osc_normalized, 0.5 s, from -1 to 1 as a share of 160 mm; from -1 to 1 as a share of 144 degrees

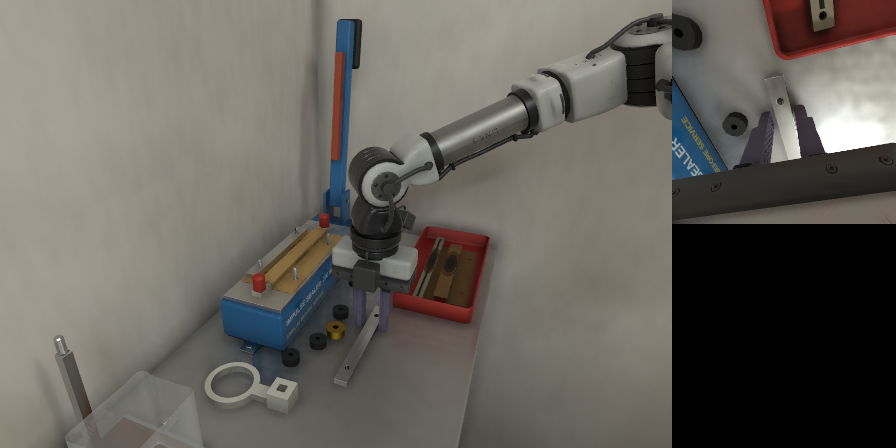R 687 -14 15, 0 0 -100, -93 -38 0, 25. Base. Camera 345 405 428, 64 -64 -43, -71 -71 0

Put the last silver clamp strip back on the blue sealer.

[0.000, 0.000, 0.022, 0.000, 0.000, 0.000, 0.84, 0.000, 0.000, 0.000]
